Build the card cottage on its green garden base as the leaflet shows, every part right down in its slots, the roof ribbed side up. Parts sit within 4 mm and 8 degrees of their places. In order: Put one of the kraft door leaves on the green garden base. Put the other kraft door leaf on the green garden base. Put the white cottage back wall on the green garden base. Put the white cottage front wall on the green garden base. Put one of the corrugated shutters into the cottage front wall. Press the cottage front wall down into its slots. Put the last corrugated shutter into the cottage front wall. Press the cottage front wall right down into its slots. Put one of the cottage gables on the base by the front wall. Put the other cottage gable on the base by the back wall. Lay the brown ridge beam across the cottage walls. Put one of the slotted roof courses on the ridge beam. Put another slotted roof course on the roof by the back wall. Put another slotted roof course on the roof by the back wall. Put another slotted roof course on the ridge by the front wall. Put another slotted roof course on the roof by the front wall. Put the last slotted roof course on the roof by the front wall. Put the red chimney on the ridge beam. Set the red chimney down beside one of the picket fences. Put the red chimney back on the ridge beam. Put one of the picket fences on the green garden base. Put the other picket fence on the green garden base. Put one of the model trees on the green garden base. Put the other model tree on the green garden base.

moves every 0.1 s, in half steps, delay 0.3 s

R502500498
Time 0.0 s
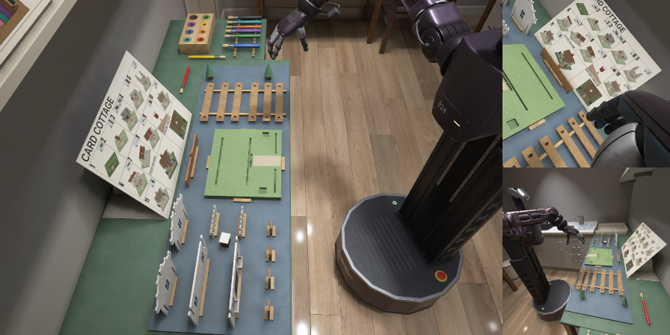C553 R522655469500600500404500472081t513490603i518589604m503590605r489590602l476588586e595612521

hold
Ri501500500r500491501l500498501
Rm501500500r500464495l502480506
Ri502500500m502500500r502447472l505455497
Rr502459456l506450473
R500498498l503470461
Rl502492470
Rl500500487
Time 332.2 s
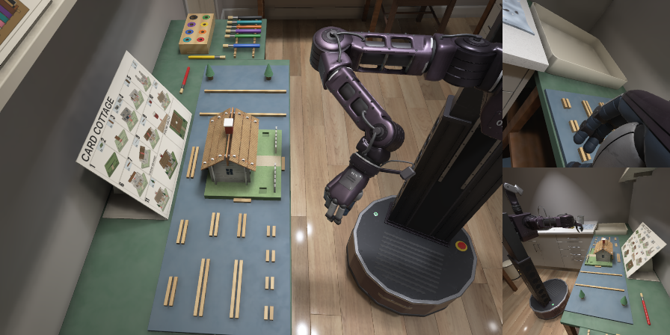C553 R546679348493599488426486434017t513525604i520554605m505554605r492534556l482533550e543631433

B486493530
B491495520
hold
hold
hold
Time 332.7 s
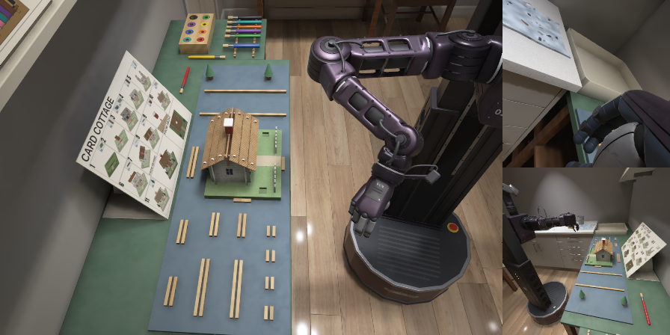C553 R558679341495599487438486422017t513525604i520554605m505554605r492534556l482533550e541631424

hold
hold
hold
R502508500e500508502
R502522500e500524502
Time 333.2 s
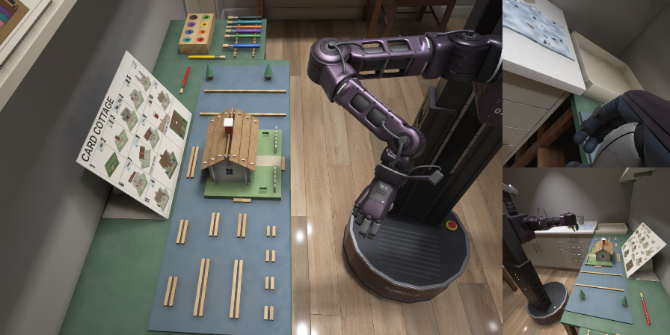C553 R559679340495599487440486421017t513525604i520554605m505554605r492534556l482533550e541631423

R502540500e500542502
R502552500e500554502
R502560500e500558500
R502562500e500556500
R502556500e500552502
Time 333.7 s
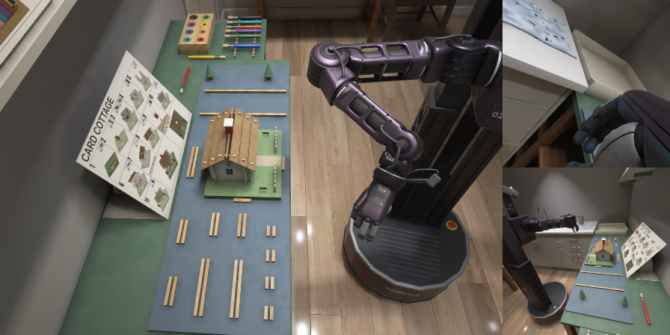C553 R559684340495599487440486421017t513525604i520554605m505554605r492534556l482533550e541637423

R502546502e500548502
R502528502e501540504
hold
hold
hold
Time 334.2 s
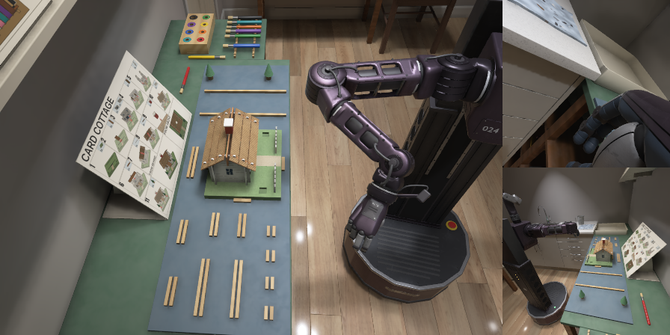C553 R559697340495599487440486421017t513525604i520554605m505554605r492534556l482533550e541648423

R504502499
hold
hold
B505500496
B517501488
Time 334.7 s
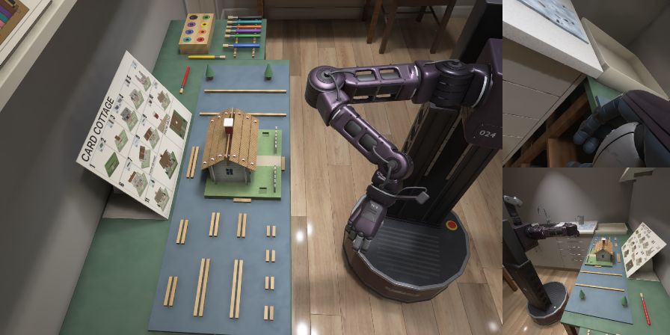C553 R559699340495599486440486422017t513525604i520554605m505554605r492534556l482533550e541650423

B533502477
B547503467
B556503460
B561503457
B560503458
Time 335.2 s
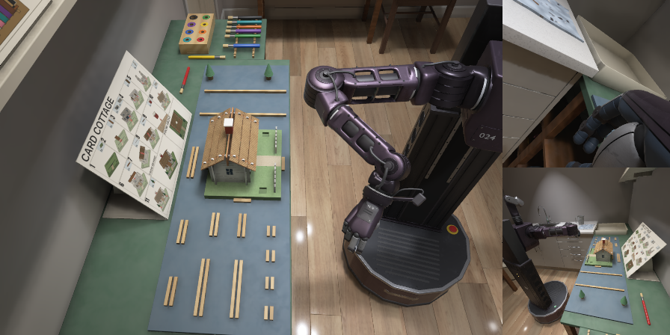C553 R555698339495599486437486424017t513525604i520554605m505554605r492534556l482533550e539650421

B553503462
B542502469
B528501480
B513501491
hold
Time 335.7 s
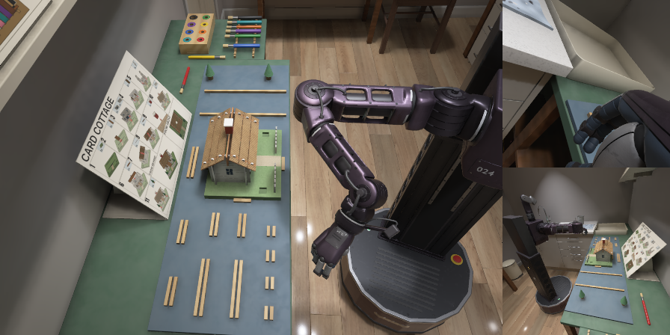C553 R535699325493599488427487433017t513525604i520554605m505554605r492534556l482533550e532651410

hold
hold
hold
hold
hold
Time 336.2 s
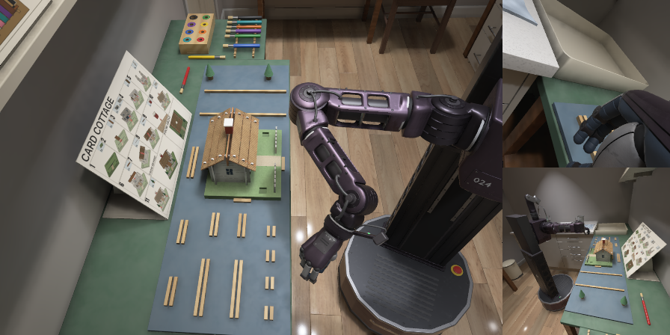C553 R530698323492599488424486436017t513525604i520554605m505554605r492534556l482533550e530650408

hold
B499500501
B491499505
B477498513
B460497522
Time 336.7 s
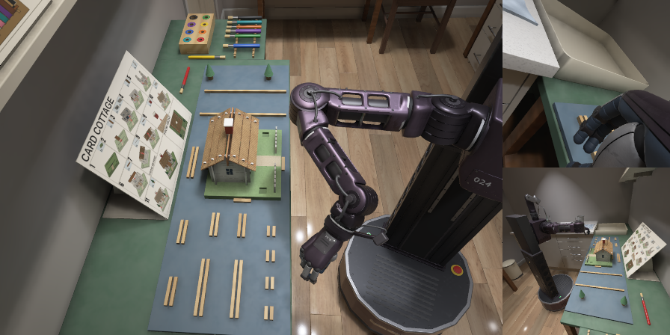C553 R530699323492599488424486436017t513525604i520554605m505554605r492534556l482533550e530650408

B448495529
B443494532
B444494532
B451495528
B465497520
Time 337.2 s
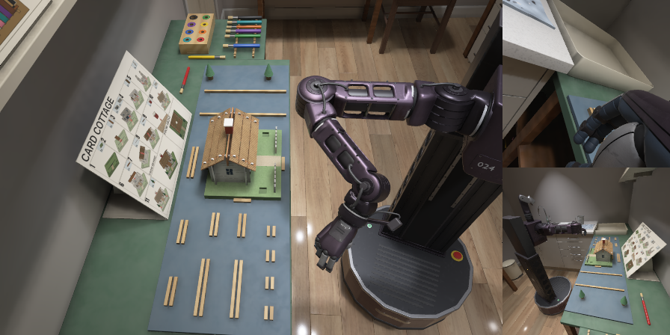C553 R543698333493599487430486430017t513525604i520554605m505554605r492534556l482533550e536651418

B481499511
hold
hold
hold
hold
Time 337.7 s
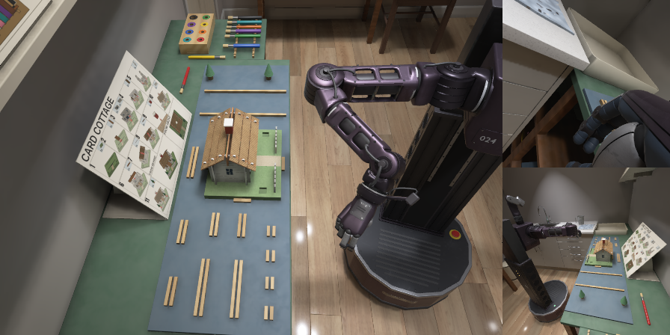C553 R553698341494599487434486426017t513525604i520554605m505554605r492534556l482533550e540650424

hold
hold
hold
R493496509500504500500t500497500i500503500m500503500
R483490521500508500500t500485500i500515500m500515500
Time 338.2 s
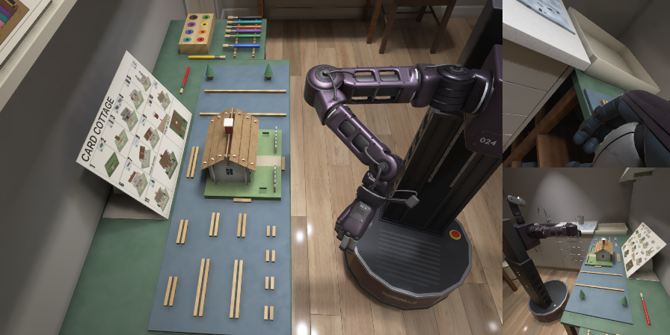C553 R552699340494599487434486426017t513525604i520554605m505554605r492534556l482533550e540650424

R465480544500516498500t500484500i500516500m500516500
R448472564500524498500
R434466580499530496500
R431464587500532498500
R434466590500534498500
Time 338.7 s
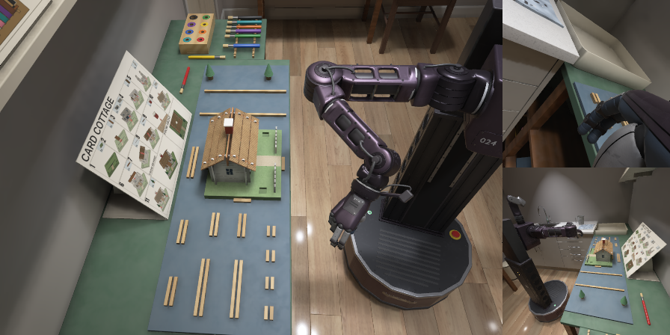C553 R546696348494599487427487433047t513510604i520569605m505569605r492534556l482533550e541651433

R438468590500534498500
R443470595498536498500
R444472599498538500500
R447474604500540502500
R449476604502540502500e544442570
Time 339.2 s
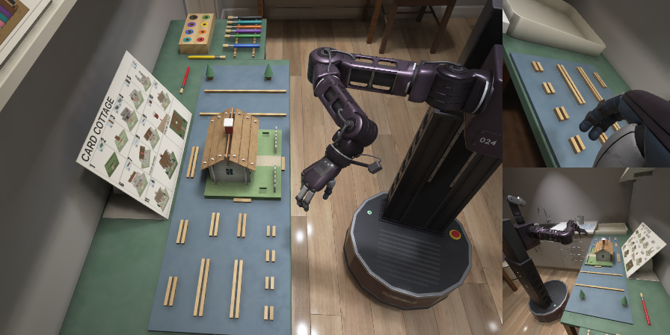C553 R529688370493599487411488456050t513508604i520570605m505570605r492534556l482533550e547655453

R453478605500542502500e547436563
R457482605500542502500e550432556
R461486606500542502500e553428548
R465492605503542504500e553422536
R469494603503542504500e550420522
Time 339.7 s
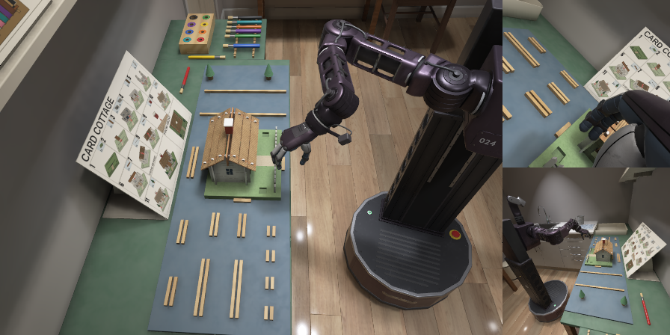C553 R517682396488599490401487489050t513508604i520570605m505570605r492534556l482533550e557643470

R470496600503542506500e546420510
R474500600505540505500e540438507
R478502599505540505500e532464509
R481506601505542503500e527466504
R484508598505542505500e520470499
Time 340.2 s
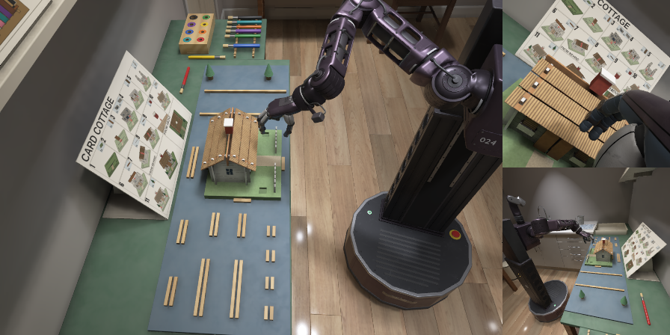C553 R508681421483598497404484523050t513508604i520571605m505570605r492534556l482533550e570624476

R486510600507542505500
R490510597507540505500
R492512599507540505500e505482493
R494514598509542505500e500478486
R498516596509542505500e495478481
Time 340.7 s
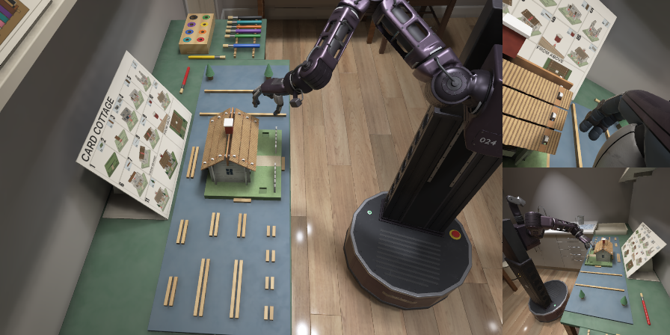C553 R504683444480598506416480551050t513508604i520571605m505570605r492534556l482533550e574619477

R500516593509540505500e490484479
R502516597509540505500e487490482
R504518597509540505500e480490477
R508518596509542505500e476498478
R509518592511540504500
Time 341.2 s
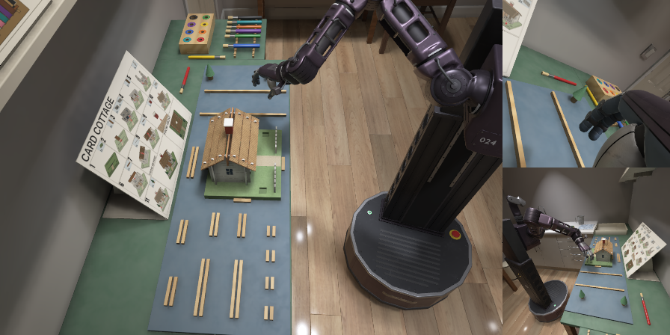C553 R503687471481596520442472576050t513508604i520571605m505570605r492534556l482533550e574614473

R514518593511540502500e476516488
R518520592511540502500e471516483
R518518594511542504500e469520483
R517520590511540504500
R516530582511536502500
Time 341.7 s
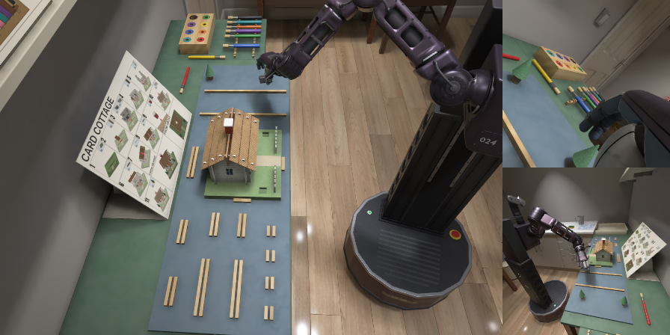C553 R505692496487594533471465589050t513508604i520571605m505570605r492534556l482533550e569615469

R516542570509532503500
R510544545506520501500
R505540519
R502524502502502500500
hold
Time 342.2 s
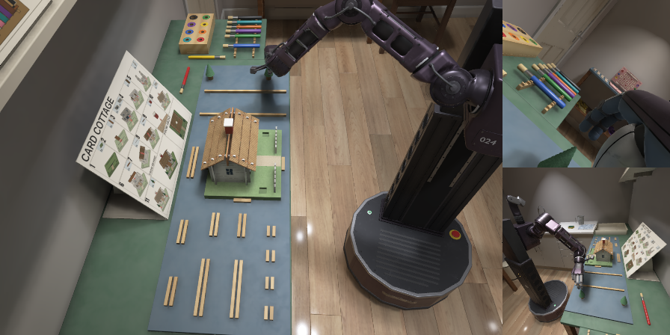C553 R509699514495591541497458591050t513508604i520571605m505570605r492534556l482533550e563622469

R501502496
hold
hold
hold
hold
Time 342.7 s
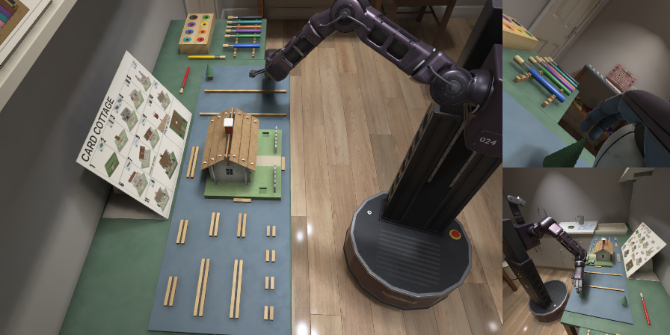C553 R509703516496590543499457590050t513508604i520571605m505570605r492534556l482533550e561627468

R501496494
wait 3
R502508502
R501518506
R500532510
R498538514
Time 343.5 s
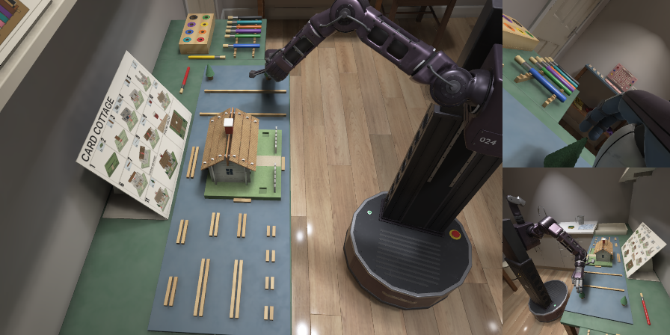C553 R509703515496590542499457590050t513508604i520571605m505570605r492534556l482533550e560627468

R500536514
R500524510
R501512504
hold
hold
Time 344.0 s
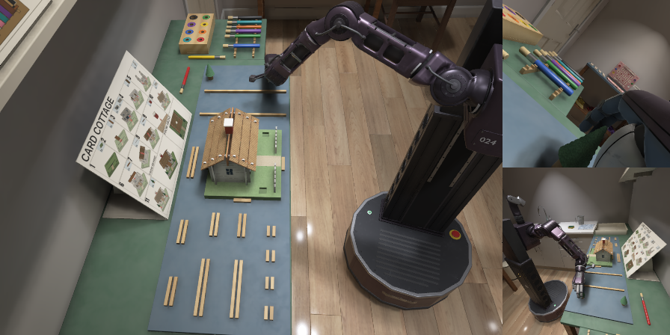C553 R508711518496591542499458591050t513508604i520571605m505570605r492534556l482533550e558633467

Rt500506500i500495500m500495500
hold
Rt500505500i500495500m500495500
Rt500504500i500495500m500495500
Rt500504500i500495500m500495500
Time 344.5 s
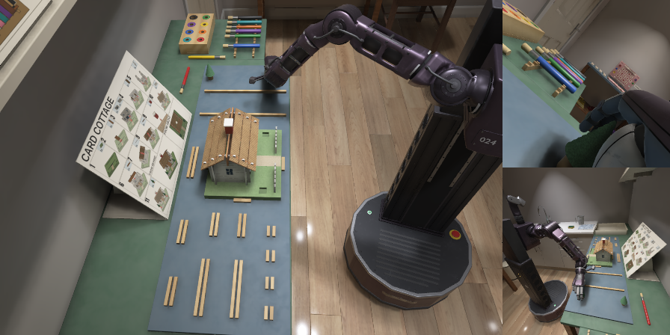C553 R508713519496590542499458591047t513509604i520569605m505569605r492534556l482533550e557634467

Rt500504500i500496500m500495500
Rt500504500i500496500m500495500
Rt500503500i500496500m500495500
Rt500504500i500496500m500495500
Ri500496500m500495500
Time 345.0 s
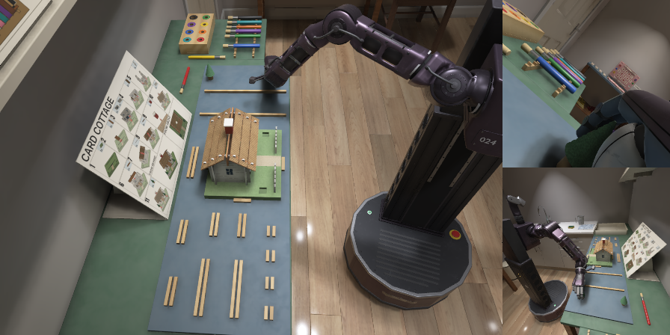C553 R508712519496590542499457590030t513517604i520561605m505560605r492534556l482533550e557634467

Rt500499500i500496500m501500500
Rt500503500i500499500m500498499
Rt500510498i500497499m500495498r500500498l500500499
Rt501518496i499495498m500492497l501500498
R502496498t501519495i499493498m500491497r500500497
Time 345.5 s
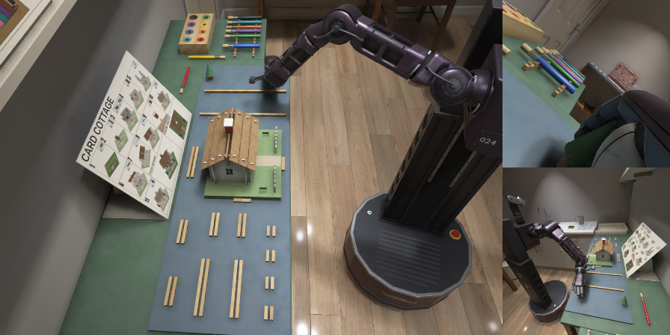C553 R508712519496590543499457590025t513518605i520556605m505556606r492534556l482533550e557634467

R502490498i499491498m499490496l501501498
R504484497m499489496r500500498l501500498
R504482497r500500498l500500498
R502482498r500500498l500500498
hold
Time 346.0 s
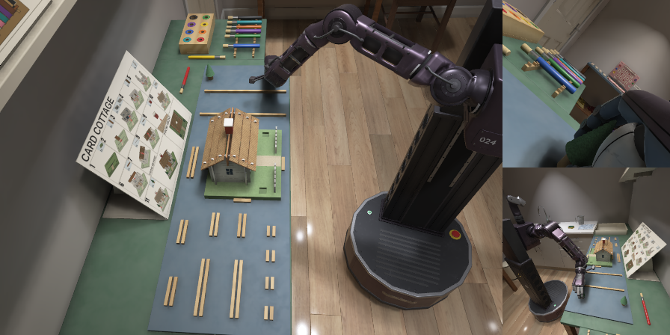C553 R508712519496590542499457590022t513521604i520556605m505556605r492534553l483533547e558633467

Rr500500498l500500498
R502498498
hold
Rt502518495r500501498l500501499
R501492496
R503482491
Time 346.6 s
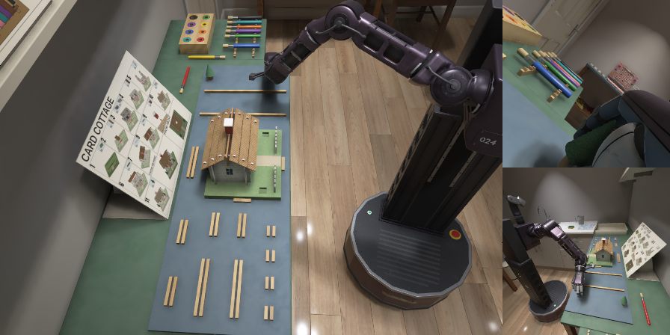C553 R508709519496590542499457590022t513521604i520555605m505556605r492534549l482533544e558632468

R501474471498498500500
R498470441498492500500
R496476414498488500500
R496486395498486500500e496474478
R495494385498486500500e485472460
R494496381498484498500e476470443
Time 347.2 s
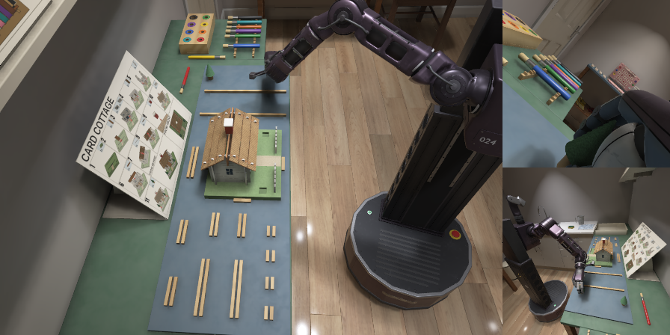C553 R508705514495591542497458591022t513521604i520555605m505555605r492535548l482534543e560628468

R494496381498484498500e473472434
R496498379496484499500e474476429
R496498381496484501500e476480427
R496498381496484499500e477482427
R496498383498484498500e479486422
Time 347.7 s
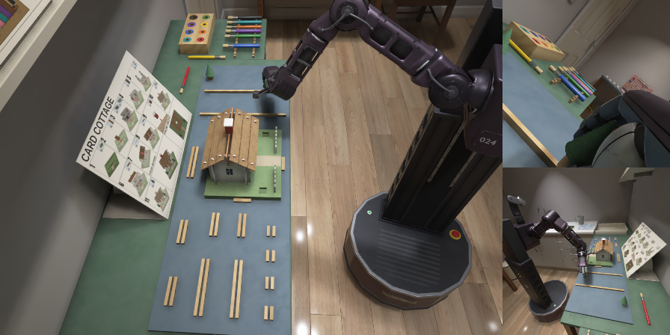C553 R506703485490591539484460590022t513521604i520555605m505555605r492535548l482534543e556619454

R494498383498486498500e482488420
R496502391498486500500e484494418
R495510408496488501500e485500425
R495518432496490499500e486510440
R493524461e487516460
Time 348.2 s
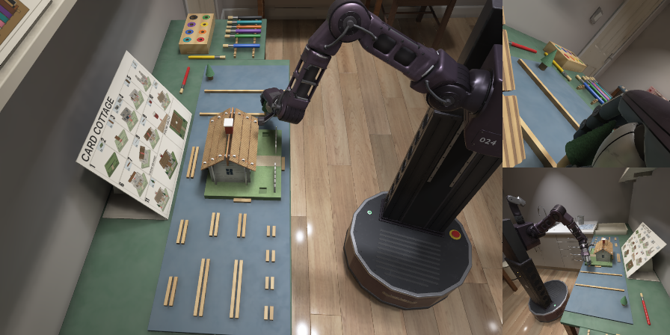C553 R505702456485592536472461588022t513521604i520555605m505555605r492535548l482534543e552615435

R495520483e488518480
hold
R502502500
hold
hold
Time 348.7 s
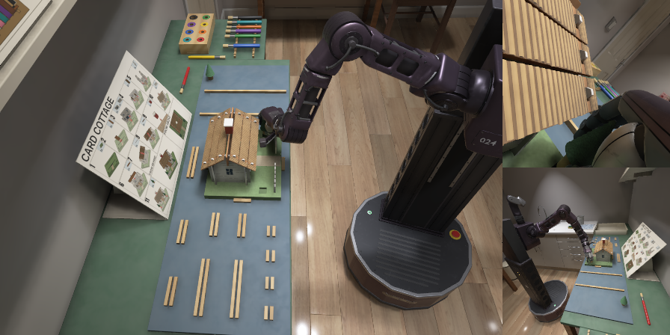C553 R503707444484593533467463587022t513521604i520555605m505555605r492535548l482534543e549617426

hold
hold
hold
R500498500
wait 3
R502500500
